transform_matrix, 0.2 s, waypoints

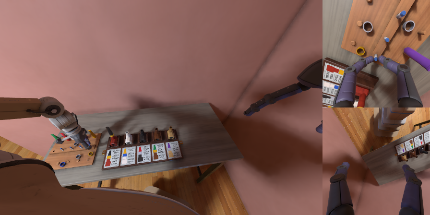R 344 -192 448, 0 0 -100, 0 100 0, 126, tips 0 -74 146, 0 74 147. L 218 528 48, 0 0 -100, 53 84 0, 10, tips 0 13 146, 0 -13 146. Base. Head 20 45. Camera 91 30 651, 66 24 -71, 34 -94 0
right matrix: -1.000 0.000 0.001 0.344 0.000 1.000 0.003 -0.192 -0.001 0.003 -1.000 0.448; gripper: 0.126; thumb: 0.000 -0.074 0.146; index: 0.000 0.074 0.147
left matrix: -0.845 0.535 -0.002 0.218 0.535 0.845 -0.004 0.528 0.000 -0.005 -1.000 0.048; gripper: 0.010; thumb: 0.000 0.013 0.146; index: 0.000 -0.013 0.146
base: 0.000 0.000 0.000
head: 0.350 0.786

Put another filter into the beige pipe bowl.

right matrix: -1.000 0.000 0.000 0.344 0.000 1.000 -0.002 -0.193 0.000 -0.002 -1.000 0.448
left matrix: -0.845 0.536 -0.002 0.218 0.536 0.844 -0.004 0.529 -0.001 -0.005 -1.000 0.048; gripper: 0.003; thumb: 0.000 0.009 0.146; index: 0.000 -0.009 0.146
